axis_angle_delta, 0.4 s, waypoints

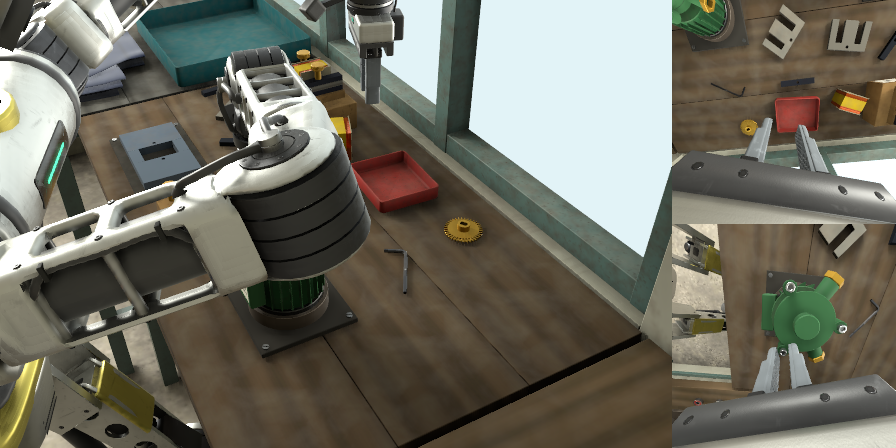R 317 63 157, 0 0 -100, 78 62 0, 15. L 474 321 216, 0 0 -100, 0 100 0, 34. Base. Camera 326 -605 679, 8 79 -60, 99 -12 -3

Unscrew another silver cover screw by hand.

right position: 0.0 0.0 0.0; rotation: 0.00 0.00 -1.00 54.9
left position: 0.0 0.0 0.0; rotation: -0.33 -0.90 -0.27 0.1
